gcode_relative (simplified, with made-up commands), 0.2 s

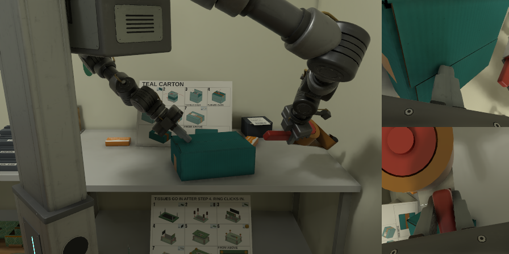R 622 -210 135, 42 47 -78, -31 -73 -61, 22. L 401 63 119, 48 -54 -69, 47 -51 72, 0. Base. Camera -384 -771 517, 66 69 -30, 72 -69 -1

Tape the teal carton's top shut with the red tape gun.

T1 G91 G1 X5.0 Y25.8 Z22.0 A12.2 B9.0 C-11.9 S0.3
T2 G91 G1 X0.0 Y0.0 Z0.0 A0.0 B0.0 C0.0 S0.4
